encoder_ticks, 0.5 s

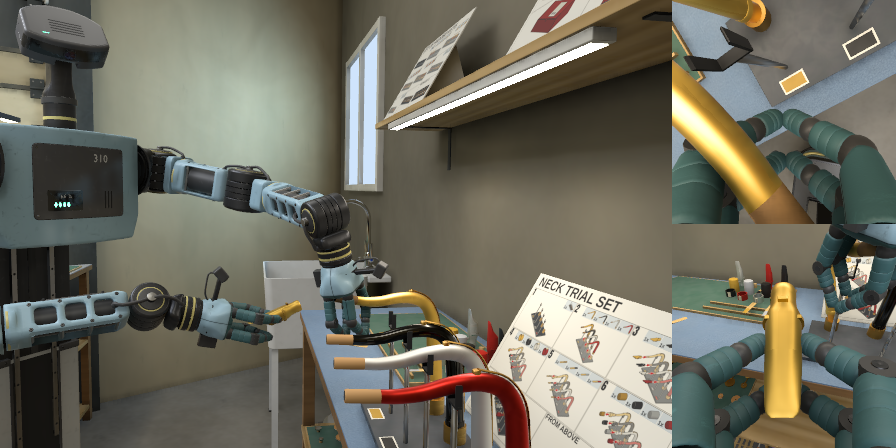R joints 27 22 -63 99 -1 -20 124, 499 107 166, 62 74 -25, 77 -64 2, 18, tips 19 -18 130, 19 17 130, -19 5 125, -19 -5 125. L joints 81 6 -88 37 -113 83 -53, 651 156 167, 15 23 -96, 8 -97 -22, 0, tips 19 6 130, 19 -8 130, -19 -5 130, -19 9 130. Torso joints 825. Base. Camera 1046 -660 427, -47 88 -7, 88 47 1
2354,2302,1326,3179,2038,1823,3464,18,19,-18,130,19,17,130,-19,5,125,-19,-5,125,2966,2116,1047,2467,766,2991,1439,0,19,6,130,19,-8,130,-19,-5,130,-19,9,130,825,0,0,2048

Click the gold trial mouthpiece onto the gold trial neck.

2355,2302,1326,3177,2039,1824,3464,3,18,15,111,18,-30,91,-19,-27,98,-19,27,98,2963,2092,1032,2439,755,2990,1418,0,19,5,130,19,-5,129,-19,-2,129,-19,6,129,825,0,0,2048
